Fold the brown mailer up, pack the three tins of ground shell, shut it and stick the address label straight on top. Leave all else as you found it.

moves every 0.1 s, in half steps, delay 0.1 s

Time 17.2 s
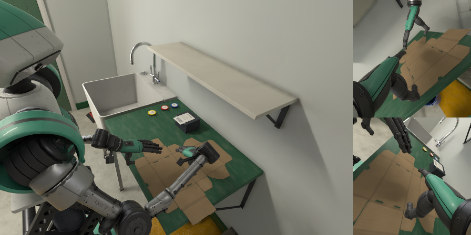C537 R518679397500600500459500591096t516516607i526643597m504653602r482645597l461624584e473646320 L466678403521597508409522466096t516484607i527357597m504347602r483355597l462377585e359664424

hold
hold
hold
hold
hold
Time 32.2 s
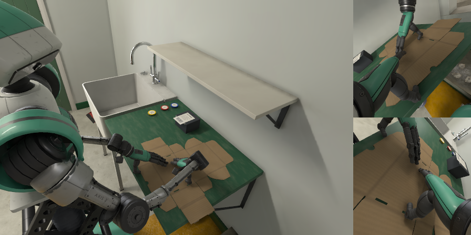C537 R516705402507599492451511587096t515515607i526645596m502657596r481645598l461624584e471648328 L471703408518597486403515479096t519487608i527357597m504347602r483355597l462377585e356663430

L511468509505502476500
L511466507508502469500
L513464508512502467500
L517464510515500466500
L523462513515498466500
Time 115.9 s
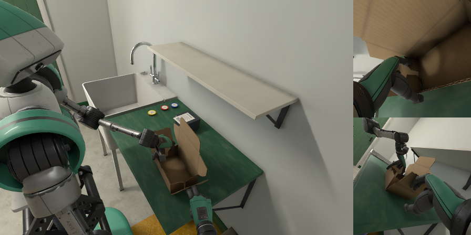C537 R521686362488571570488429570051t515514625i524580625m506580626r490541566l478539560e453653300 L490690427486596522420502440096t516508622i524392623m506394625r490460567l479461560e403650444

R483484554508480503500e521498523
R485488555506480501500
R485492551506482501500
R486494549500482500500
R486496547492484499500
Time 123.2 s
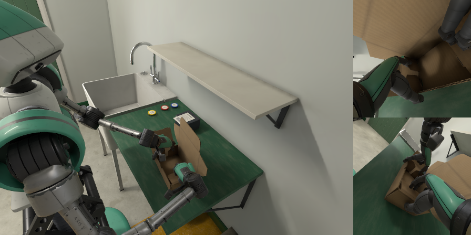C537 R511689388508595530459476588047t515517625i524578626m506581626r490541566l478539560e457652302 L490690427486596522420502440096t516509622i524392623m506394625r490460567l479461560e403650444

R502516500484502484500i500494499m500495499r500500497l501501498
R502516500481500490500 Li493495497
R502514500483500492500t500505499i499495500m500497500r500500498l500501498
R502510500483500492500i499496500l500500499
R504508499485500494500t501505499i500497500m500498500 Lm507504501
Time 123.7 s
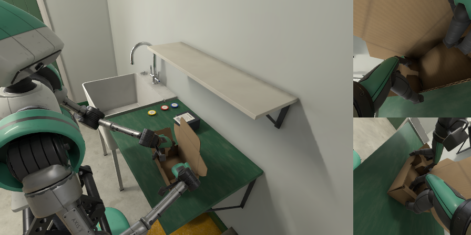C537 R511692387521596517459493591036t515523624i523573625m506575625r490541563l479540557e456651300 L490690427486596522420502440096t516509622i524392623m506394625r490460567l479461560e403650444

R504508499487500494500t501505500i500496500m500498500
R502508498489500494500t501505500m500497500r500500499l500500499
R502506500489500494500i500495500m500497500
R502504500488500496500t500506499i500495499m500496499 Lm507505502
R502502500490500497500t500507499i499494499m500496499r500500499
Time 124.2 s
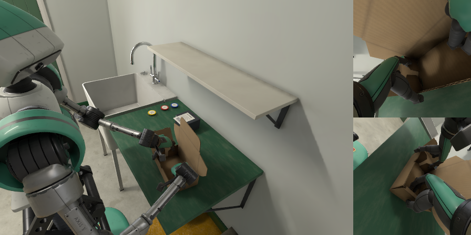C537 R512693387526596506459506591028t515527624i524569625m506571625r490541562l478540556e458650300 L490690427486596522420502440096t516509622i524392623m506394625r490460567l479461560e403650444

R502502498492500497500t500509498i499494499m500496499
R502500498t501509498i499494499m500496500r500501499l500500499
R502500498496500498500t501510498i500493499m500496500r500501499
R502498500t501510497i499492498m500496499
R502498500t501511497i499490498m500495499r500500499l501501499 Lm506506500
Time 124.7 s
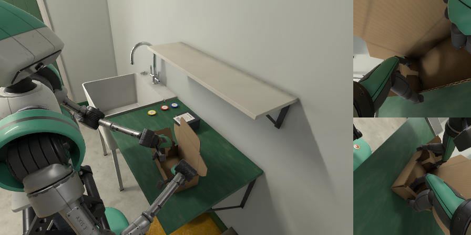C537 R512693386528596501459511590019t515532623i523566625m506565624r490541561l478540555e460650301 L490690427486596522420502440096t516509622i524392623m506393626r490460567l479461560e403650444

R502498500498500500500t501512497i499490498m500495499r500500499
R502498498t501513496
Rt501514496i499491498m500496499r500500499l500500499
Rt501515495i499490497m500495498r500500498
Rt501515495i499490497m499494498l500500499
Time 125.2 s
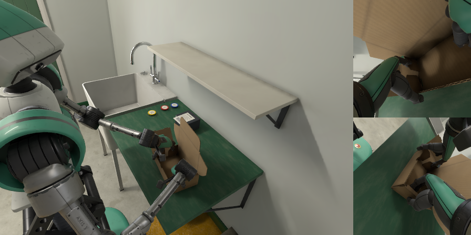C537 R513693385529596500459512590011t515536623i523562625m506561623r490541560l479541554e460649300 L490690427486596522420502440096t516509622i524392623m506394625r490460567l479461560e403650444

Rt502517494i499489496m499493498
Rt502518494r499501499
Rt502518493i498491497m500494498l500501499 Lm507504501
Rt502520492i498490496m500494497
Rt502521491i498489496m500493497r500501499
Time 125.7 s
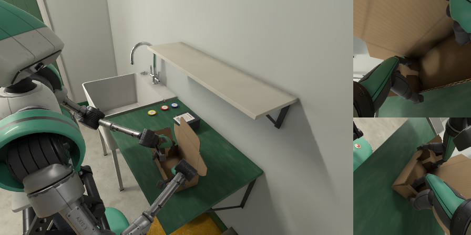C537 R513693385529596500459513590005t515538623i523558624m506558623r490542558l478541553e460649300 L490690427486596522420502440096t516509622i524392623m506394625r490460567l479461560e403650444

Rt502522491i498488496m500492497
Rt502523490m500491496l500500499 Li493496497
R500498502t502525489i498487495r500500499
R502496502t503527488i498486494m499490495
R502496500r500500499
R502498500502500500500
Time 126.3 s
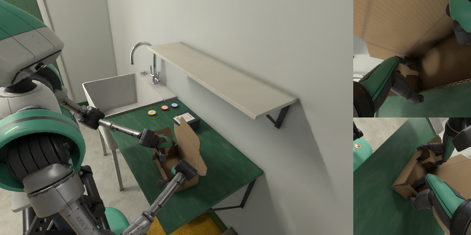C537 R513692385529596500459512590004t515538623i523557625m506557623r490543557l478542552e460649300 L490690427486596522420502440096t516509622i524392623m506393625r490460567l479461560e403650444

R502498498
Lt501500500
R502498498 Lm507505501
hold
hold
Rt502525489i498485494m499488494l501500499
R500498498
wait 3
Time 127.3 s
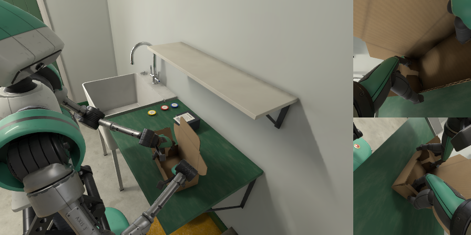C537 R513692385528596501459511590004t515539623i524558625m505558623r490543556l478541551e460649300 L490690427486596522420502440096t516509622i524392623m506394625r490460567l479461560e403650444

hold
hold
hold
hold
Li492496497
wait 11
Rt502524489i497484493m500487493
hold
hold
Lm507506501
hold
Lt500499500
hold
Lm507505501
hold
hold
hold
hold
hold
hold
hold
Ri496483493
hold
hold
hold
hold
hold
hold
hold
R502502496509500505500t501521491i496485493m500488493r500501499
R503506494517500508500t500516494i496487495m500490495
R505508495521500509500t500513496i497489496m501492496
R503510494519500509500t500510496i498490496m501493496
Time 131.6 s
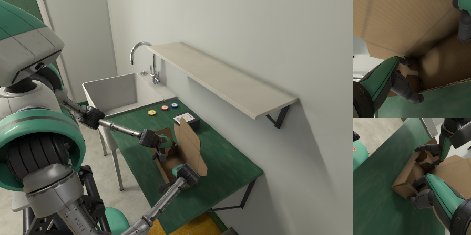C537 R513693385525596508459503591004t514538623i523557625m505557623r490543556l478542551e459649299 L490690427486596522420502440096t516508622i524392623m506394625r490460567l479461560e403650444

R502514496513500506500t501509497i498491496m500494497 Lm507506500
R500522498t501508497m499495497
R500526498500498502500i499492497m499496498
R500526498t501508498i500494498
R502522498t502508498m500497500 Lt499503501
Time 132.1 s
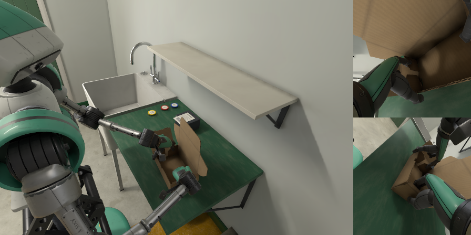C537 R513694385522596516458494591005t513537623i523556624m506557622r490544555l478542551e456650298 L490690427486596522420502440096t516508622i524392623m506394625r490460567l479461560e403650444

Ri499495498 Lt499504501
Rt503510497i499497500m500499501 Li492497498m507505502
hold
Ri500497499
R500516498t503517494i499493497m500495498r500499502l500500501 Lt500497501i492498498m507507501
R500506498t505527488i498487495m499490495 Lt500496501
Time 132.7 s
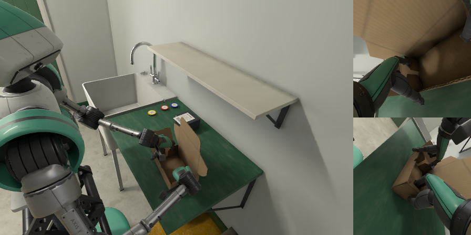C537 R513694385523596516458495591005t514537624i523557625m506558624r490544555l478542550e456650298 L490690427485596522420502440096t515515622i524391623m506392625r490460567l479461560e403650444

R500502498t505528486i498487494m499489494r500499501 Li492498498m507508501
Rt505528487i498485494m499488494 Lt500496501i492498498
R500502500m499487494
hold
Lt501497501
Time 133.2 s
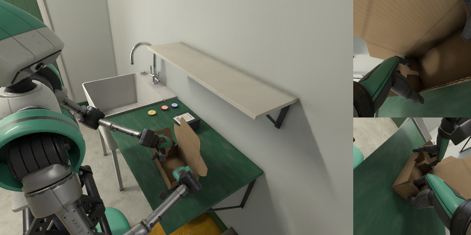C537 R513694384522596516458495591003t514539623i525557625m505558624r490543556l478542551e457650298 L490690427486596522420502440096t515512623i524392623m506394625r490460567l479461560e403650444

Lm507506501
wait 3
Lt501496500
Li492497497m507505501
Rt505528486i496485493
Lt500498501
R500504498t504525489i496487495m501489495l500500499 Li492496497
R500512498t504520492i497489496m501492496r500500499
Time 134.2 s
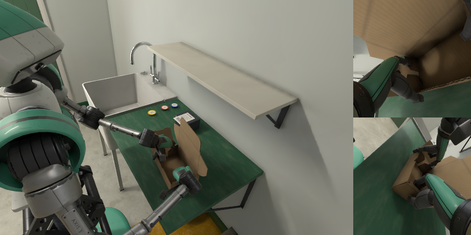C537 R513694384522596516458495591003t514539623i523557625m505558624r490543556l478542551e457650298 L490690427486596522420502440096t515509623i524392624m506394625r490460567l479461560e403650444

R500518498t503517494i498491497m501493497
R500522498t503514495i499492497m500494498
R500526498t503513495m500496498 Lt501499500
R500528498t503513496i500494498
R500530498t502512496
Rt502512496i499495498m499497499 Lt500499500
Rt502512496 Lm507507501
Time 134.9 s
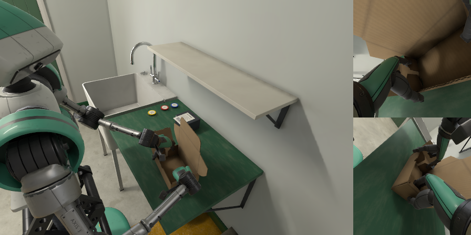C537 R513694385523596516458495591005t514537624i523556625m506557624r490544555l478542550e457650299 L490690427486596522420502440096t516509623i524391623m506393625r490460567l479461560e403650444

Rt502511496 Li492497498
Rt502511497i499496499 Lt499499500
Rm500498499
Li492498498
hold
R501528496 Lt500502500m507507501
Lt500502501
R501530496t501508498i500497499 Lt500502500
R501532496t500502500i500499500m500499500 Lt500502500
R501534496t500499500i500501500m500501500 L500508500
Rt500499500i500502500m500502500 Lt500501500
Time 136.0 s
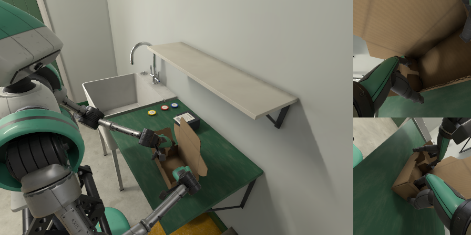C537 R513695385523596516458495591006t514535625i523557625m506557624r490543554l478542550e457650299 L490690427486596522420502440096t515513623i524392623m506393625r490460567l479461560e403650444

R501534494t500499499i500502500m500503500r500500501 Lt500499500
Rt500499499i500503500m500503500 Lt500498500
Rt500495499i500507500m500506500r500499502l500499501 Lt500497501
Rt501494500m500505501r500498506l501498505 Lt500495502i492498498
Rt501494500r500499509l501499504 Lt500494502i492498498
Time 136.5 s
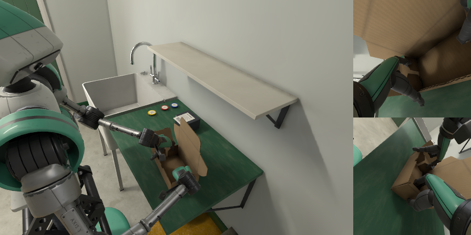C537 R513695386524596517458494591016t514531624i523562625m506563624r490543553l477541550e456650299 L490690427485596522420501440096t515516621i524392623m506393625r490460567l479461560e403650444

Rt501498500i500502500r500498512l501499506 Lt500494502i492498498m506507502
Rm500501501r500498513l501499504 Li492498498
Rr499499517l501499504 Lt501494502
Rt500500501r499500517 Lm506509501
Rr499502516l500500502 Lt502495502
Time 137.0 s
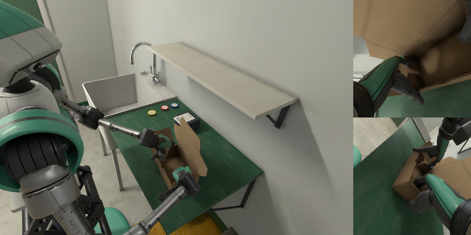C537 R513694384524595518458494591023t515528624i523565625m506566625r490539560l479539558e456650298 L490689426485596522420501440096t514513622i524391623m506392625r490460567l479461560e403650443

Rr499503515 Li492499498
Rr499505515 Lt501493502i493500499
Rr500504514 Lt500497501i498508502m501509501
L498508500t500499500i499514502m500513500
Rr500505513 L496508498t500501500i500515502
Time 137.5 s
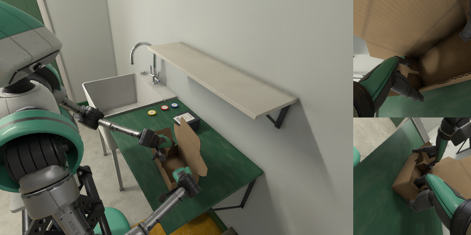C537 R513694384524595519459492591023t515527625i523565625m506566625r490538564l478539559e455650297 L490689426485596522420501440096t515509624i524394624m506395625r490460567l479461560e403650443

Rr499506513 L496508498t500501500m501512500
L498506498i499511500m501512501
Rr499506513 L498506500t500490502i499502501m501503501r500500499
L500504500t501475503i499507501m501507500r500500497l501500498
L500504500t501462500i498513500m501513498l501500497
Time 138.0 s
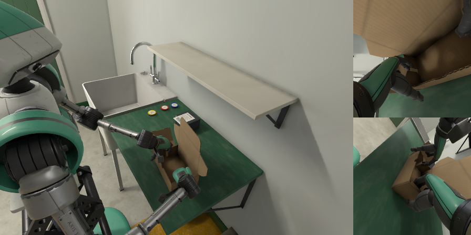C537 R513694384524595520459492591023t515527625i523565625m506566625r490539566l478539559e455650297 L487690425484596522420501440081t515505625i524409626m505409626r490460566l479461560e402651443

L500504500t501467498i498515500m501515498r500500497
L500504500t501477496i499512499m500517497r500500497l501500497
Rr499505511 L500500502t502477494i500511498m499520497r500500497
L500498502t502481494m499522496r500500497l501500498
L500496500t501482495i500510498m499526497r500500497l500500498
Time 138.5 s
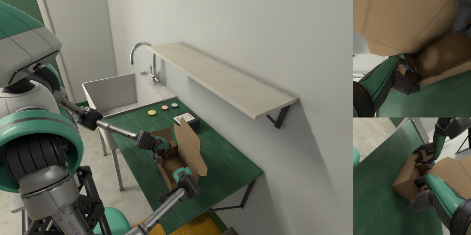C537 R514694384524595520459492591023t515527625i523565625m506566625r491540566l478539559e455650297 L486690424485596523420501441048t516482625i523428625m507409625r490460561l479461555e401651443

Rr498504510 L500490498t500489497i500503499m499523497l500500498
L501482496t500491498i500499500m499521498r500499497l500500498
L500476498t500493499i501495501m499518498l500499498
L500466498t500494499i501494501m499515498e509490505
Rr500503510 L498452498t500495499m499514498r499498500l500499500e513488508
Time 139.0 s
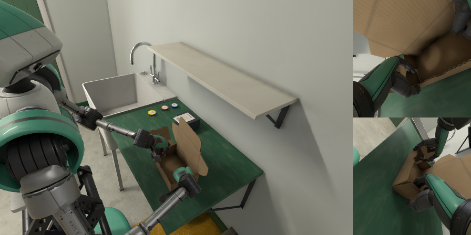C537 R514694384524595520459492591023t515527625i523565625m506566625r489541566l478539559e455650297 L485687423485596523419501441049t516486625i523430624m507413627r490459558l479460552e401652444

L498440498t499496500i500497501m499513498r499499501l500499501
R498542500r500503510 L498442498498502504500t499503500i500492501m500497500r500501505l500501505
Rr500502509 L506450503499518504500t499511500i500487500m500488500r500501504l500501504
L509468507500528502500i500488500
Rr500501508 L509490509m500493500r500500502l500500502
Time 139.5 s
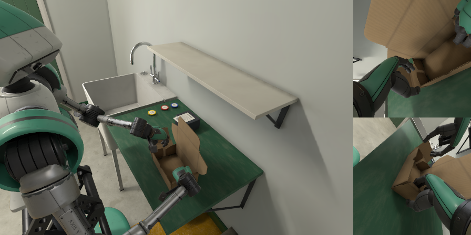C537 R513694385524595519458492591023t515527625i523565625m506566625r490542568l478539559e456650298 L483672423486596524415500447055t515489624i524418625m506418625r490459562l478461556e403649446

Rr500500508 Lr500500502
Lr500500502
R506504501500500500500r500499508 Lr500500502l501500502
L506502501r500500502
hold
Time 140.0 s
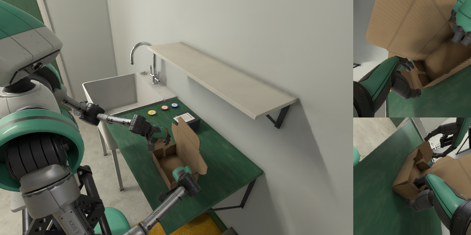C537 R514693385525595521458491590023t515527625i523565625m506566626r490541573l478539559e455650297 L484672423487596524413500451064t515493624i524413625m506414625r490459565l479461559e403648448

Rr500499502 Lr500500501
Rr500499501
Rm501500500r500499500
Rr500499499
Rr500499498
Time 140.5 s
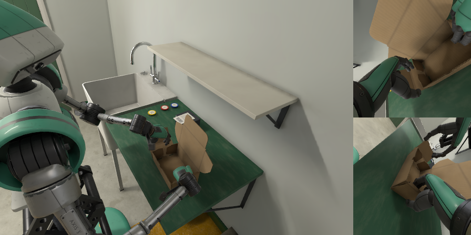C537 R514693385525595520458492590023t515527625i523565625m506566625r490540573l478539559e455650297 L484672424487596524413500451064t515493624i524413625m506414625r490459566l479461559e403648448

R500508500498500502500r500499498 L502500502500504500500
Rr500498497 L501496504500514500500
Rm499500500r500499497 L506490513500538500500
Rr500499497 L514490530500574500500
R500506498r500500497 L517490539500586500500
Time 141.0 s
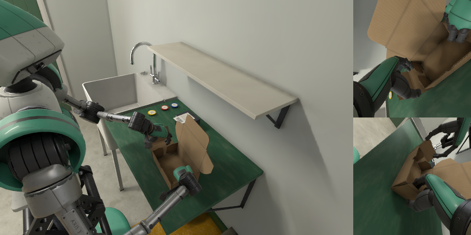C537 R514693385524595519458492591023t515527625i523565625m506566625r490538568l478539559e456650298 L485671425491596526405500468064t515493624i524413625m506414625r490459566l479461559e401648452

Rr500500497 L509494527498556500500
Rr500501498 L503496508
Rr500502498
hold
hold
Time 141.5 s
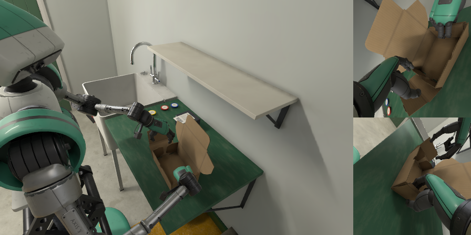C537 R514694385524595519458492591023t515527625i523565625m506566625r490540564l478539559e456650298 L487669429500596527400500500064t515493624i524413625m506414625r490459566l479461559e395645462

hold
Rr500500501 L498502502
hold
hold
Rr500500501
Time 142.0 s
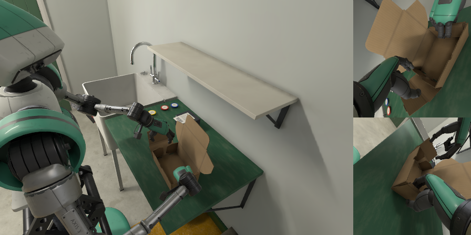C537 R514694385524595519458492591023t515527625i523565625m506566625r490541565l478539559e456650298 L487670430500596527400500500064t515493624i524413625m506414625r490459566l479461559e394645462

hold
Rr500499502
hold
hold
Rr499500501
L500502500500500498500t500501500i500499500m500499500
